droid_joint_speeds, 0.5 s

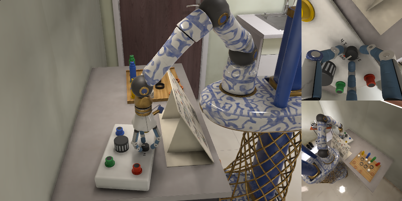R joints -47 46 -25 98 26 42 -94, 485 236 879, 0 -1 -100, -23 97 0, 39, tips 0 -28 147, 24 14 147, -24 14 147. Torso joints 577. Base. Camera 494 1039 1552, -4 -86 -51, -100 6 -3

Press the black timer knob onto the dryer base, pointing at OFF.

[0.00, 0.00, 0.00, 0.00, 0.00, 0.00, 0.00, 0.78, 0.000, 0.010, 0.000, -0.008, -0.006, 0.001, 0.008, -0.006, 0.000, 0.000, 0.000, 0.000, 0.000]
